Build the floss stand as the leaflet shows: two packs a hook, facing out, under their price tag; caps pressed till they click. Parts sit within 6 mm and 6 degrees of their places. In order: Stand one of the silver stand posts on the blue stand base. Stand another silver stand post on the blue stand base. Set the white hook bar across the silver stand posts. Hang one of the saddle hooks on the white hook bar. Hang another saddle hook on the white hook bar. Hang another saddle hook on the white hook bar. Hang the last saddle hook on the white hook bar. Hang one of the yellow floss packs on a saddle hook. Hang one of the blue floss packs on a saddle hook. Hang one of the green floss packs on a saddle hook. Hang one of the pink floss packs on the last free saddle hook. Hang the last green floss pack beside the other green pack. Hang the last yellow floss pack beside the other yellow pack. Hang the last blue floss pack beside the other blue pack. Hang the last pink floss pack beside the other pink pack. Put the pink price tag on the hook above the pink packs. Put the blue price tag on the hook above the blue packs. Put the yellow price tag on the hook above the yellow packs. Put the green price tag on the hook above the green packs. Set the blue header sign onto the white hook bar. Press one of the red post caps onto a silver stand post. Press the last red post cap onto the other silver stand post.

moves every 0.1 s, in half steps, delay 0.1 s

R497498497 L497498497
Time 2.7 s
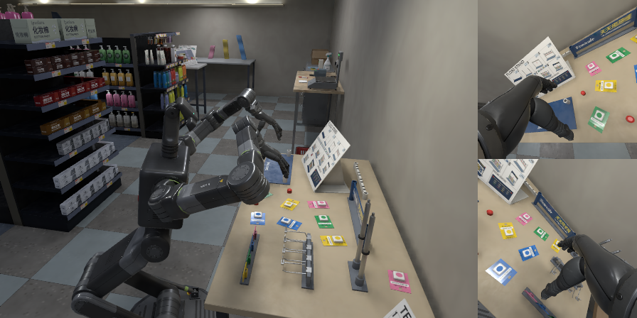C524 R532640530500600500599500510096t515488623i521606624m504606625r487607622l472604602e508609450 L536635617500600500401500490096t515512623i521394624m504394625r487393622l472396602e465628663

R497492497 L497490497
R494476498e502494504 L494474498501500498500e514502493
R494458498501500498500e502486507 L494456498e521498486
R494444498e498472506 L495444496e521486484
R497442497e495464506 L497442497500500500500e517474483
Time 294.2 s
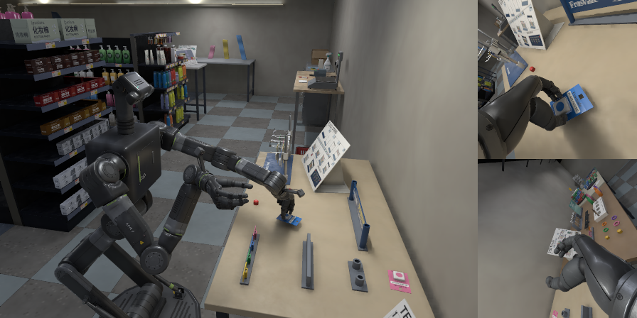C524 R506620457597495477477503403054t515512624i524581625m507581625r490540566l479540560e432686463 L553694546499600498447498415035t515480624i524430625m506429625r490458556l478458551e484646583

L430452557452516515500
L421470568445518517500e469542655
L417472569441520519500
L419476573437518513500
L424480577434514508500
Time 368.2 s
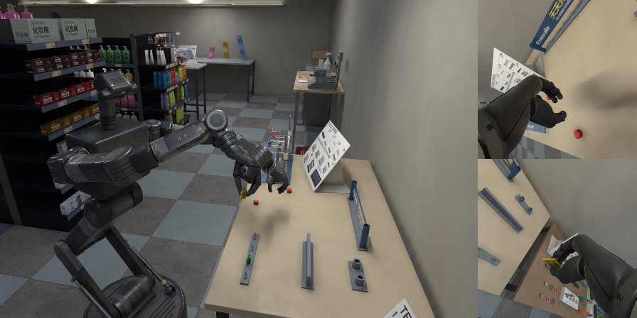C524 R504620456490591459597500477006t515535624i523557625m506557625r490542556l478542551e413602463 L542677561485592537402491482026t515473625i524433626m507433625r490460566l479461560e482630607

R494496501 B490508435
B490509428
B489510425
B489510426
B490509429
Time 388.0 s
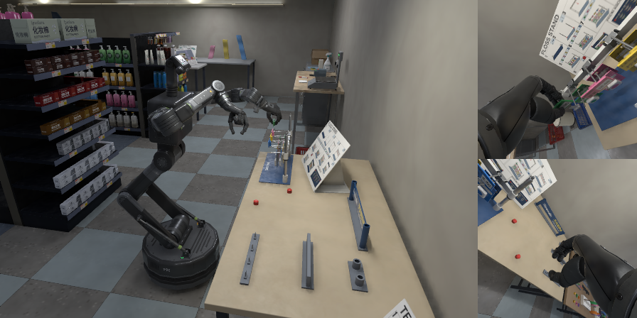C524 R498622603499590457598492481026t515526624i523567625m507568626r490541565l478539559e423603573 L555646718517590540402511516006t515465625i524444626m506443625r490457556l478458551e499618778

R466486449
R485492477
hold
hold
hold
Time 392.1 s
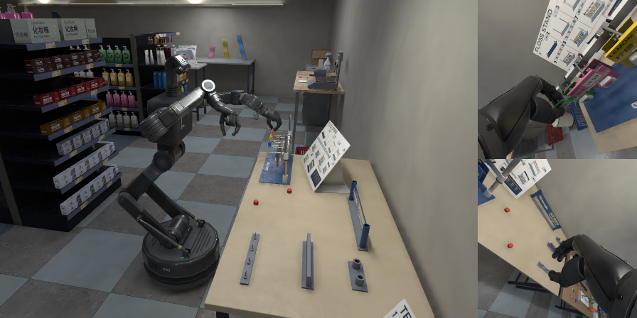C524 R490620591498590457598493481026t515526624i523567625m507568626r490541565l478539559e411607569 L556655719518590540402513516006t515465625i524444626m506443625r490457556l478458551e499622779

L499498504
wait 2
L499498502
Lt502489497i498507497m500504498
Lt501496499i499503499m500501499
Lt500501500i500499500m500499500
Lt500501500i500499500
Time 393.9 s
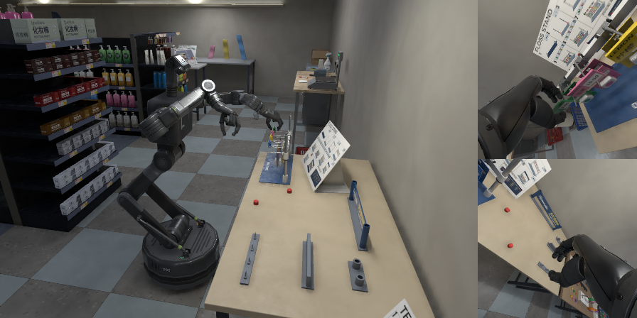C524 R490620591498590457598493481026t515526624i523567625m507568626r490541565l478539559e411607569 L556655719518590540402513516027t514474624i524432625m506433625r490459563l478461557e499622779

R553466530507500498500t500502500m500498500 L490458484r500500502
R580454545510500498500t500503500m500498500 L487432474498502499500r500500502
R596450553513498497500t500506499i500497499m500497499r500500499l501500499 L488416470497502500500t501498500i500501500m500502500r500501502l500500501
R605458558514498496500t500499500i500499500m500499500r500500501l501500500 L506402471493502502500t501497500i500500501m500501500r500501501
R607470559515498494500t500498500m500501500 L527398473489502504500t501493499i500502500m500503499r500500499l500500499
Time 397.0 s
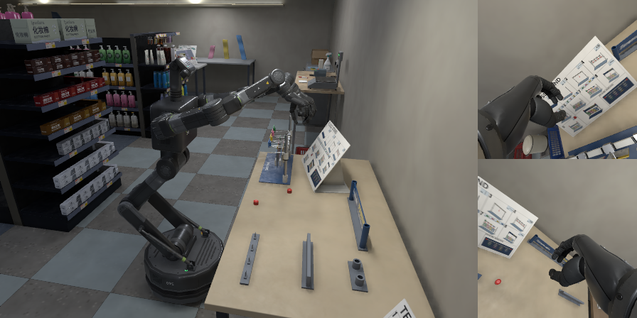C524 R572608597507599489598491481021t515529624i523564625m507565625r490541566l479539560e477594579 L594623669511599507402510518021t515471624i524435625m506435626r490460566l479461559e512606720

B536440500
B538438500
B538438500
B538437500
B537439500
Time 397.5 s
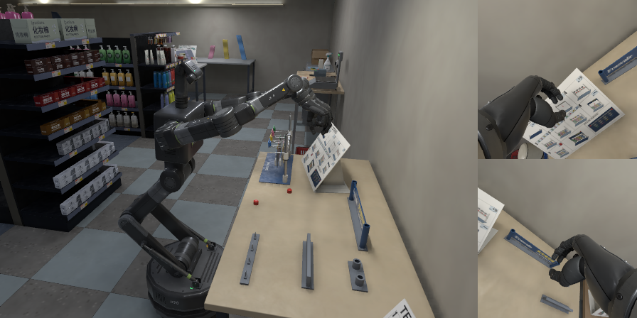C524 R584608561507599489598491481021t515529624i523564625m507565625r490541566l479539560e490593544 L607623633511599508402510518021t515471624i524435625m506435626r490460566l479461559e525606685

B537441500
B534444500
B532447501
B529451501
B526457500
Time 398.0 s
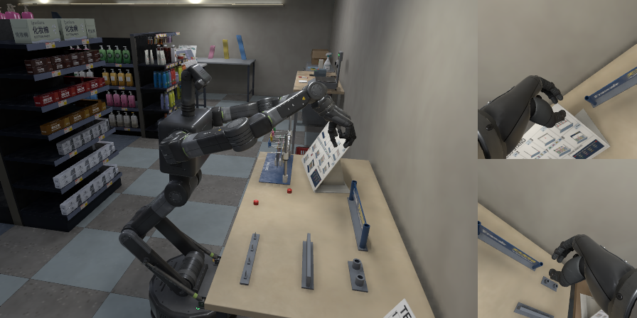C524 R597608527507599489598491481021t515529624i523564625m507565625r490541566l479539560e502593510 L620623599511599508402510518021t515471624i524435625m506435626r490460566l479461559e537606652

B523462500
B520468500
B516475500
B511482500
B507489500
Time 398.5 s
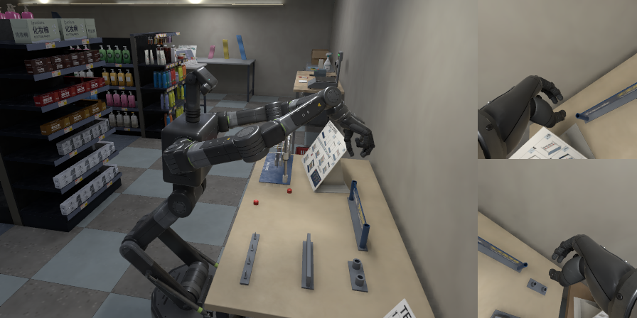C524 R605609506507599490598491481021t515529624i523564625m507565625r490541566l479539560e510593490 L628623578511599508402510518021t515471624i524435625m506435626r490460566l479461559e545606631

hold
hold
hold
hold
hold
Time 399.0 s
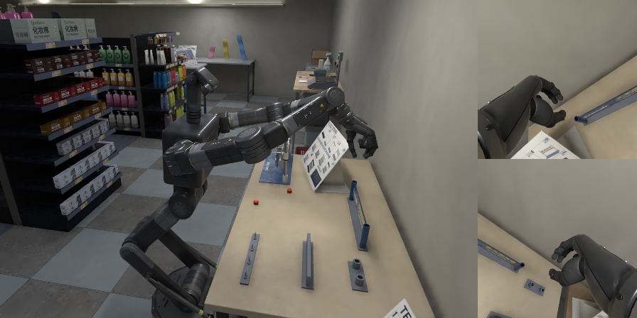C524 R606608504507599489598491481021t515529624i523564625m507565625r490541566l479539560e511593487 L628623576511599508402510518021t515471624i524435625m506435626r490460566l479461559e546606628

hold
hold
hold
hold
hold
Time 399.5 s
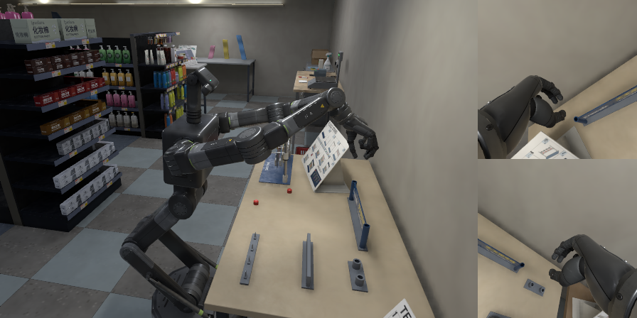C524 R606608504507599489598491481021t515529624i523564625m507565625r490541566l479539560e511594487 L629623575511599508402510518021t515471624i524435625m506435626r490460566l479461559e546606628

R499502502 L499502502
R506530505 L503528497497500500500
R518562510503500500500 L507558495
R527594514504500498500 L514590493496502502500
R533610517504500498500 L518606491493502502500
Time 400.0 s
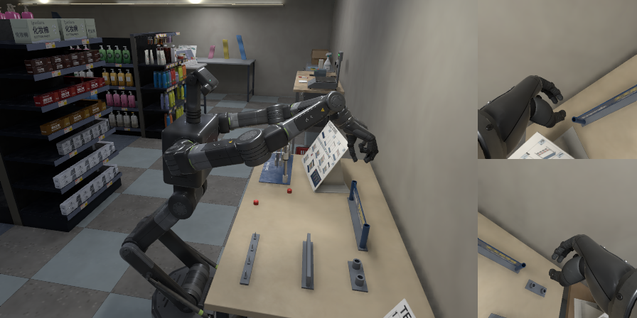C524 R608614505507599490598491481021t515529624i523564625m507565625r490541566l479539560e513597486 L629629575511599507402510518021t515471624i524435625m506435626r490460566l479461559e547610629

R534620518506500499500e514558501 L518616491493502502500
R533618519506500499500 L516614490493502502500
R532618518505500497500 L515612491493502502500
R532618518505500497500 L515606491493502502500
R534616518504498498500 L512582495
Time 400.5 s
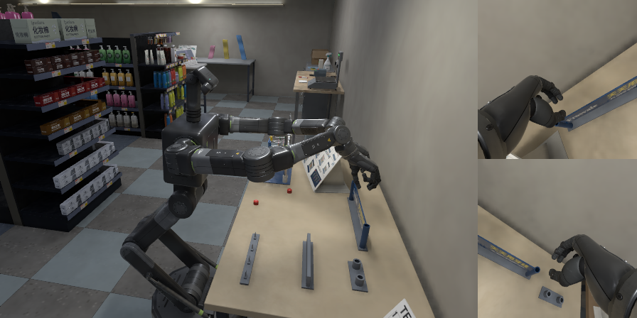C524 R617644509508600494598492480021t515529624i523564625m507565625r490541566l479539560e517612487 L634658572509600501402508519021t515471624i524435625m506435626r490460566l479461559e548625629

R533610517504498498500 L507556495496500499500
R524588512504500498500 L501528498
R514560509e512528523
R505530507 Le503496500
R500508503
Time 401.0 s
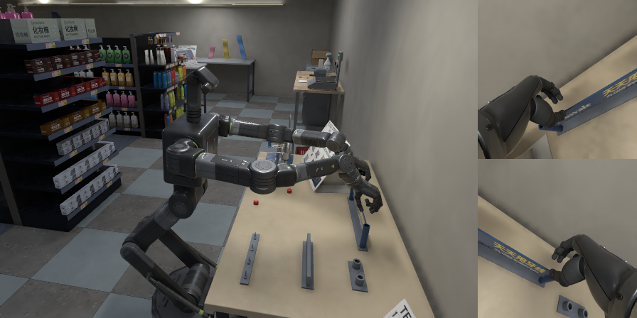C524 R625670513508600498598492481021t515529624i523564625m507565625r490541566l479539560e521625493 L637671571509600498402509519021t515471624i524435625m506435626r490460566l479461559e547632627

hold
hold
hold
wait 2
L497496500
hold
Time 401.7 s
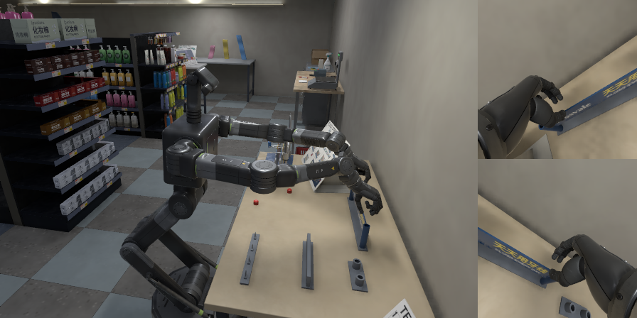C524 R625671513509600498598491481021t515529624i523564625m507565625r490541566l479539560e521625494 L637671571509600498402509519021t515471624i524435625m506435626r490460566l479461559e547632627

hold
R497522500 L496516499
R498548499 L496534499
R498560499 L497544500
R497548500 L499538502
R496528499 L497532500
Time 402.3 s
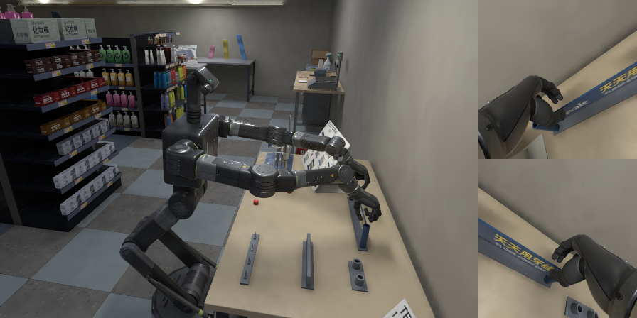C524 R625680513508600498598491481021t515529624i523564625m507565625r490541566l479539560e521629495 L637678571509600498402509519021t515471624i524435625m506435626r490460566l479461559e547634627

L494528501
L494518501
hold
hold
Rt500502500i500498500m500497500 Lt500497500i500502500m500504499
Rt500505500i500495500m500495500 Lt500495500i500504500m500506499
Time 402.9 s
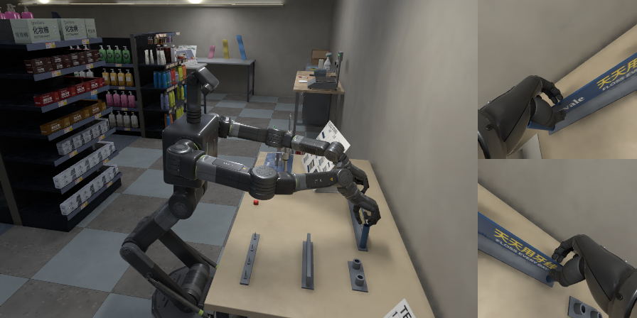C524 R625683512509600498598491481021t515529624i523564625m507565625r490541566l479539560e521631495 L636683571509600498402509519021t515471624i524435625m506435626r490460566l479461559e547638627

Lm500506500
Rt500504500i500495500m500495500 Lt500496500i500504500m500504500
Rt500504500i500495500m500495500 Lt500496500i500504500m500504500
Ri500495500m500495500 Lt500496500i500504500m500505500
Rt500504500i500495500m500495500 Lt500496500i500505500m500505500
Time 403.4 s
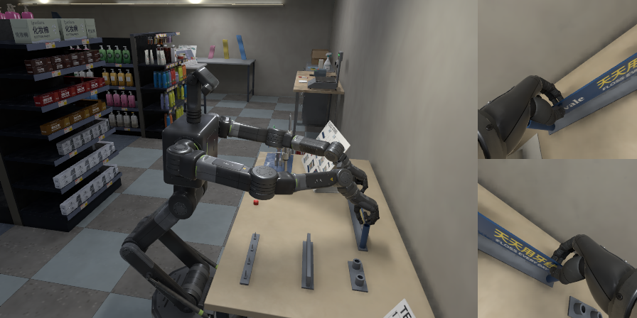C524 R625683513509600498598491481008t515535624i523558626m507558625r490541566l479539560e521631495 L636683571509600498402509519009t515465624i524441625m506442625r490460566l479461559e547638627

Rt500504500i500495500m500495500 Lt500496500i500505500m500505500
Rt500504500i500495500m500495500 Lt500496500i500505500m500501500
Rt500503499i500498499m500499499r500500499 Lt500499500m500501500
Rt501509496i499496497m499497497r500500497l500500498 Lt500494498i499502499m500503498
Rt502514494i498494496m499495496l501500497 Lt501489496i499504498m499506497r500500497l501500498
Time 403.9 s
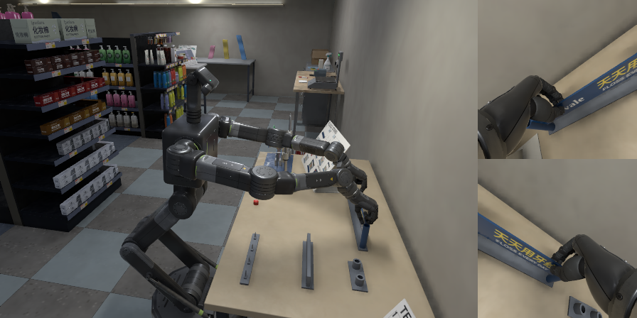C524 R625683513509600498598491481001t515537625i524553626m507553626r490541566l479539560e521631495 L636683571509600498402509519001t515463625i524446626m507446626r490460566l479461559e547638627

Ri498494497r500500497 Lt501485494i498505497m499508496
Rm500494497r500500497l501501497 Lr500500497l501500497
R496496502t501512496r500500497 Li498506497m499508496r500500497l501500497
Ri499493498r500500497l500500498
Rr500500497l500500498 Li499506498r500500497l500500498
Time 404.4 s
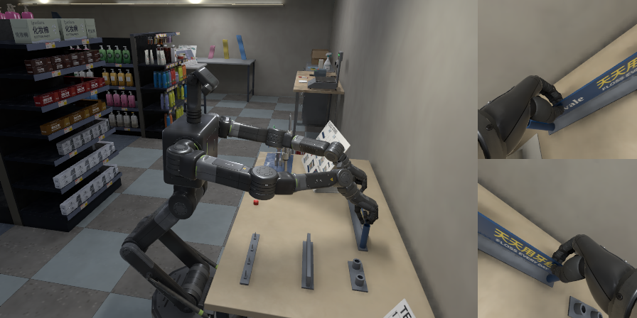C524 R625683513509600498598491481000t515539623i523553625m507553625r490541562l479540556e521631495 L636683570509600498402509519000t515461624i523446625m506447625r490460562l479461556e547638627

Lr500500497l500500498
Rr500501497l500501498
Lr500499497l500499498
R497496500
Rr500501498l500501498
Lr500499499l500499499
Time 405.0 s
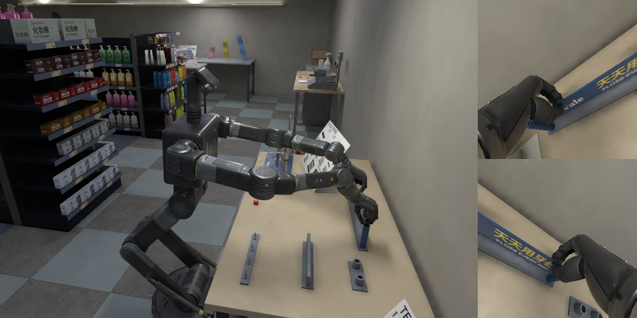C524 R625683513509600498598491480000t515539624i524553625m507553625r490541557l478541552e521631495 L636683571509600498402509519000t515461624i523447625m505447625r490459558l479460553e547638627

hold
hold
R496476499 L497474500r499499499l500499499
R496450499 L497450500
R496414502 L497414503
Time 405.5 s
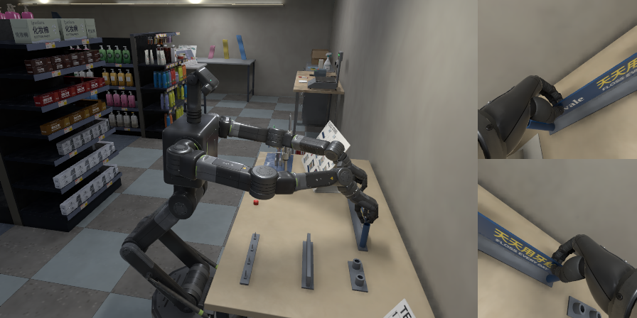C524 R625680512509600498598491480000t515539624i524553625m507553625r490542556l478542551e521631494 L636680570509600498402509519000t515461624i523447625m505447625r490458556l478459551e547637627

R492394506 L495394509500502500500
R489376514500502500500e503436505 L493374515
R485372521e501432511 L489370522500504500500e507430511
R483366527500504500500e504434521 L488368527
R482364529e503436528 L490366528500504500500
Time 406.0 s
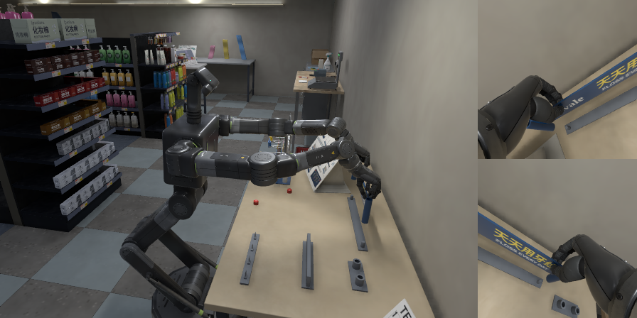C524 R623652515509600498597491479000t515539624i524553625m507553625r490542556l478542551e521617494 L635652573509600498403509521000t515461624i523447625m505447625r490458556l478458551e548625630

R481366526500504500500e502432535 L488366527
R481368526500504500500e499428546 L488366527502504501500
R475372537500506500500 L487370535500506500500
R467384550500506500500 L482384547500506500500
R455412574499510502500 L476412571500510500500
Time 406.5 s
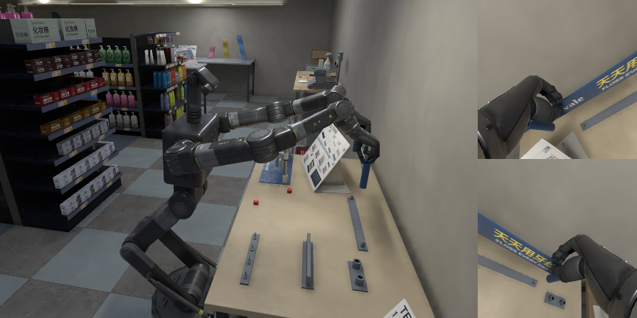C524 R619619524509600498596491475000t515539624i524553625m507553625r490542556l478542551e520600502 L633619581508600497404509525000t515461624i523447625m505447625r490458556l478458551e546606629

R444440594499512502500 L469440588500512500500
R437468611500514500500 L466470604500514500500
R437486611500516500500 L465488603500514500500
R444496594500514500500e499484536 L469498586502514501500
R460498565499508502500e497486532 L478500559502510501500
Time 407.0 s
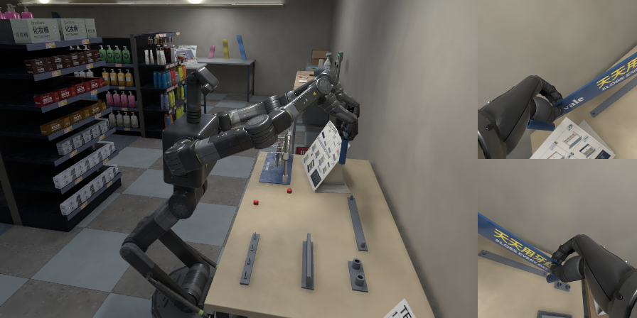C524 R605609549509600497593491464000t515539624i524553625m507553625r490542556l478542551e519591511 L626609604509600497407509536000t515461624i523447625m505447625r490458556l478458551e544604648

R475498531 L487500528
R491500505502502501500t502512496i497493497m499495498r499501500 L493500505500502500500
R497500495
hold
hold
